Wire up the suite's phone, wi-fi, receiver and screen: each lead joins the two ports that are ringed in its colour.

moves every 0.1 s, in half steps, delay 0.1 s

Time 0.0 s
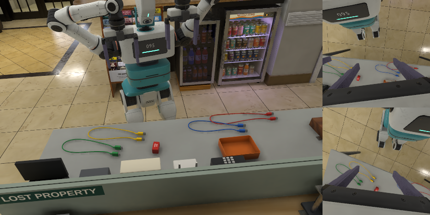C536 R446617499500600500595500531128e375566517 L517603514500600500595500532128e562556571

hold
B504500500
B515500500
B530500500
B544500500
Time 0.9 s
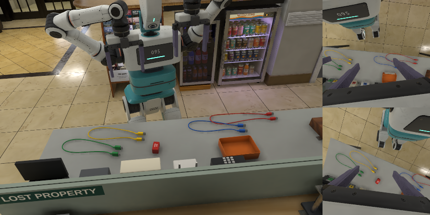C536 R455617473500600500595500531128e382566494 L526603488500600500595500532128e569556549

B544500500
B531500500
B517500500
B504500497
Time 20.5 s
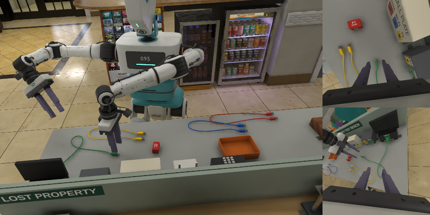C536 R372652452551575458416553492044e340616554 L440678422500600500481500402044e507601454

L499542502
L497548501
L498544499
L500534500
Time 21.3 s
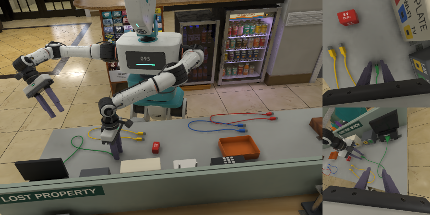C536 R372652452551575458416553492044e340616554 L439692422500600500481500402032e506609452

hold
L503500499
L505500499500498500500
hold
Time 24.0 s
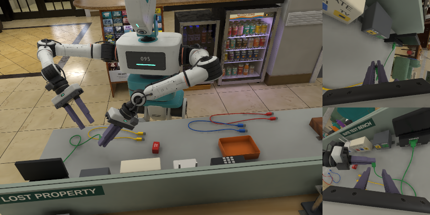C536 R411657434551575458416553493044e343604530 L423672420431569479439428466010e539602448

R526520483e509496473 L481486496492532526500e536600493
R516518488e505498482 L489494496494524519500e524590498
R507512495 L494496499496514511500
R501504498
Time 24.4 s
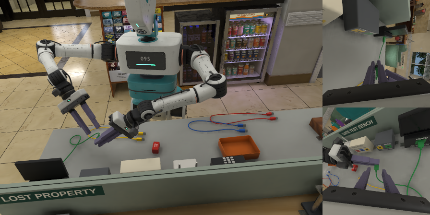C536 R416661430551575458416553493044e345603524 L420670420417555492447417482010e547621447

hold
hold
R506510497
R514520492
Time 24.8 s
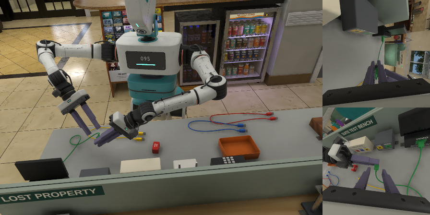C536 R417662430551575458416553493044e345603523 L420669420416554493448416483010e547623447

R519530488497500501500
R520532486
R518526489
R510518490
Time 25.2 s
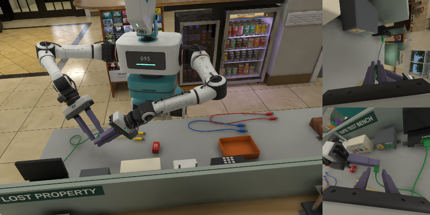C536 R421668427551575457415553492044e347604518 L420669420416554493448416483010e547623447

hold
R501502498
hold
R500500500499500502460
R500500500499500502460
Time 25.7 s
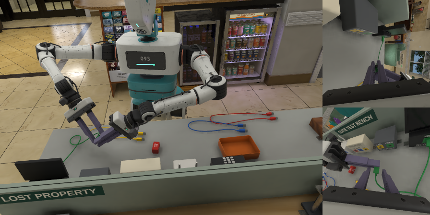C536 R421670426551575457416553492044e347604517 L420669420416554493448416483010e547623447

R500500500500500500460
hold
R500500500500500500460
R500500500500500500480
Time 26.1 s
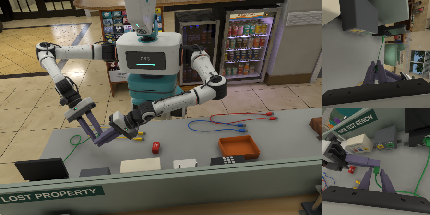C536 R421670426550575457415552492020e347604517 L420669420416554493448416483010e547623447

L500500500
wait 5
L500500500500500500518
hold
hold
hold
hold
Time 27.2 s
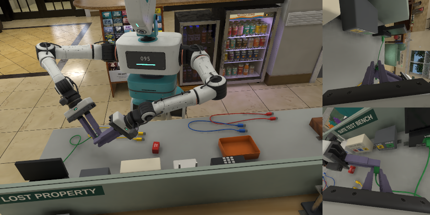C536 R421670426550575457415552492019e347604517 L420669420416554493448416483028e547623447

hold
L504498500
L513492501
L529484502498500499500
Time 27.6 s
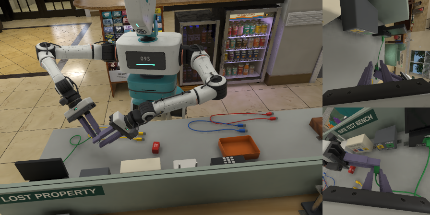C536 R421670426550575457415553492019e347604517 L421669420416554493448416483028e548623447

L547478502498496496500
R499500495500502504500 L569482505497492489500
R497502485498502512500 L588488504495486481500e555430520
R494506467494502522500 L599498504493480473500
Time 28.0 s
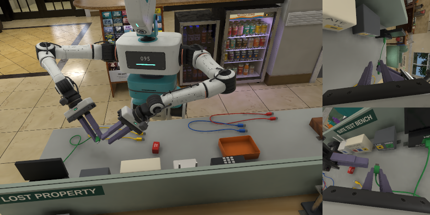C536 R421670425548576456414551492019e348603517 L432665421420558488444419483028e556617449

R488514449491504536500e544448447 L608508504489474466500
R483518433487506548500e560444431 L607512501487474463500
R482522423486506552500e570464422 L599512499486478464500
R485530425488506546500e568486426 L579512499487482470500
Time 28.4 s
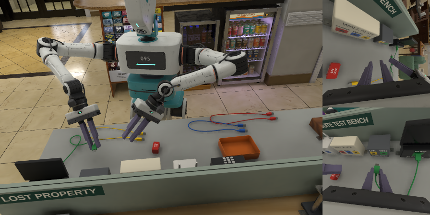C536 R418674411520583449402519492019e360593502 L457667421442575467428434478028e568599456

R490538437489504535500e556504438 L553508500491488479500
R495540456492502523500e533528454 L530504501495494488500
R498540471e514536471 L512502500499498495500
R498530483499500502500 L503502499
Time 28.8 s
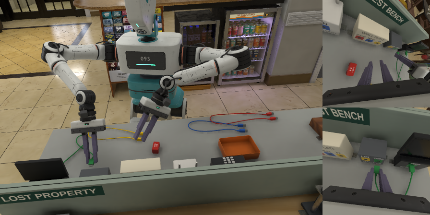C536 R417682401504583444400500494019e369598491 L465668421452578460423441476028e570596458

R500518491
R502508497
hold
hold
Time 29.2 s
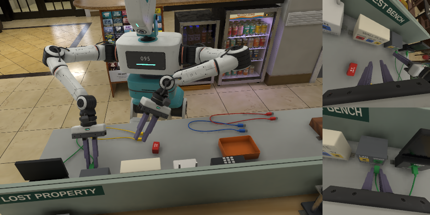C536 R417684399504583444400500493019e369599490 L465668421452578460423441476028e569596458

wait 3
R499502497
R498502492
R500502488500498500500
R501502487
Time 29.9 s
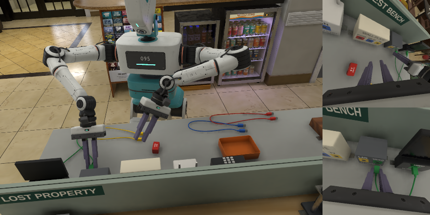C536 R416685398504583444400500493019e369600490 L465668421452578460423441476028e569596458

R501500482
R501500478
R501500473497500501500
R503500467496500500500
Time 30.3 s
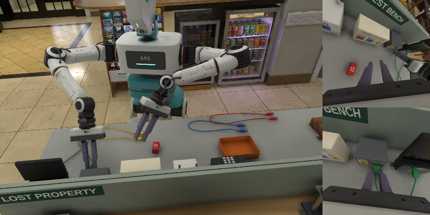C536 R416685396504583445400500493019e371601488 L465667422452578460423441476028e569596458

R503500463
R503500458 L502504497
hold
R503500467
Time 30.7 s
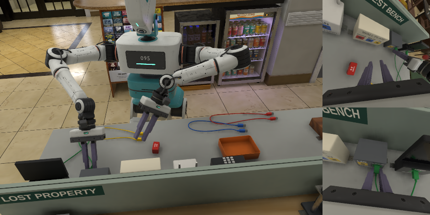C536 R416685395503584445400500493019e372601487 L465667422452578460423441476028e569596458

R503500474
R502500485
R500500496 L499502495
R501500503498498499500
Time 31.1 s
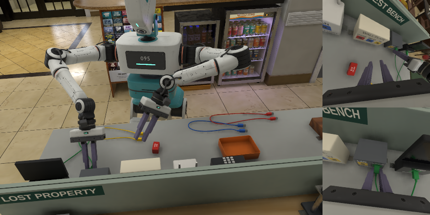C536 R416685395504583444400500493019e372601487 L465668421452578460423441476028e570597458

R501498503
R502498504
hold
hold
R500498504500500500514
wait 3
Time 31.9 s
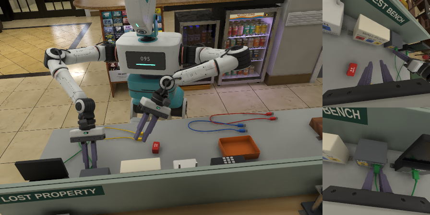C536 R416685395504582444400500493019e371601488 L465668421452578460423441476028e569596458

R500498504
hold
R500498504 L501502503501496498516
R500492512 L500502509503490495500
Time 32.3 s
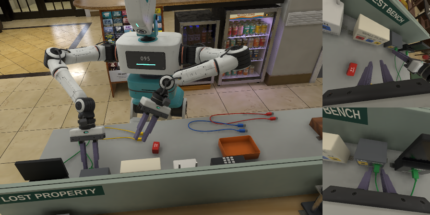C536 R416685395504583444400500493033e371601488 L465668421452578460423441476028e569596458

R496480523 L500502516508482491500
R492466539502498497500e471476534 L501506523513470485500
R483456557503492490506e451474557 L500508532519460483500
R470452573505488482500 L499508538524452482500
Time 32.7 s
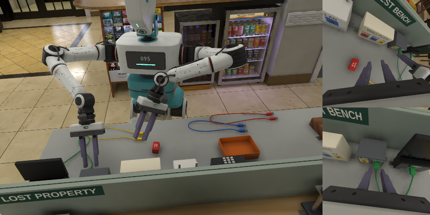C536 R416680400505583444400501492033e367598492 L465669424464584459423448462044e562593456

R459448585510482474500 L500508541527446481500
R451446594514476467500 L501508542530446485500
R448446599519472463500 L502510540531446490500
R448444599522470462500 L502514538533444494500
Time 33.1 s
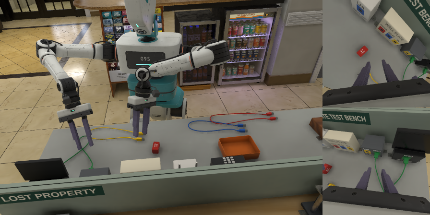C536 R406668421531583453405523479039e347602520 L465671434492595470444471423044e543588453

R451446594521470464500 L501520535532446496500e466512492
R457450588519472467500 L500524532531450499500e482516492
R463458573514480476500 L500524528526456503500e495518493
R472470553510488487500 L502524524519468504500
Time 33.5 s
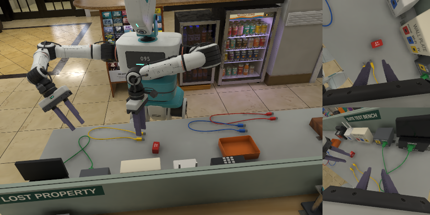C536 R397658439556577471418547467039e342607531 L466674441501599490474491404044e538591452

R482480536506494494500 L501518519511480501500
R488488521 L499512513
R494496510 L499506506502498501500
hold
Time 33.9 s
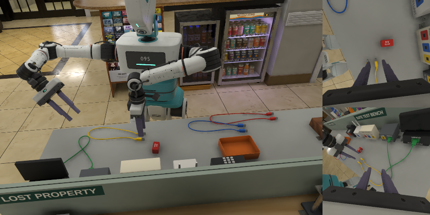C536 R392653447563575477424554464039e341609537 L466678445501600500491500400044e538593451

R500500500
L500500500
hold
hold
L500512500500500500488
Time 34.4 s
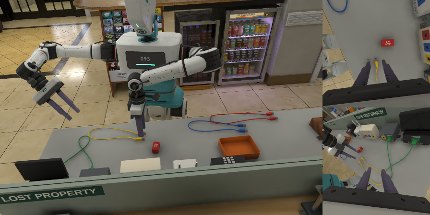C536 R392653448563575478424554464039e341609537 L466679445500600500491500400044e538594450

L499526502
L500540504
L499548502
L499544502
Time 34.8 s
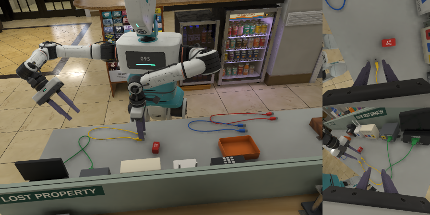C536 R392653448563575478423554464039e341609537 L466684446500600500491500400035e538596450

L500536500
L500524500
L500514500
L500506500
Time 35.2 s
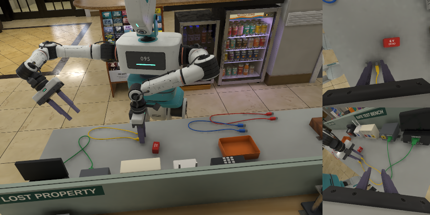C536 R392653448563575478423554464039e341609537 L465692446500600500491500400032e536601448

hold
hold
hold
L500500500500500500468
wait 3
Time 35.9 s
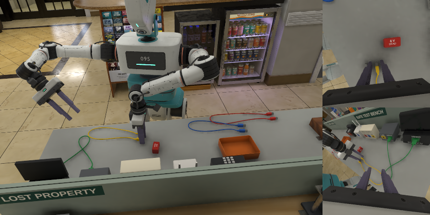C536 R392653448563575478423554464039e341609537 L465692446500600500491500400032e536601448

hold
hold
L500494500
L501484498e502486504
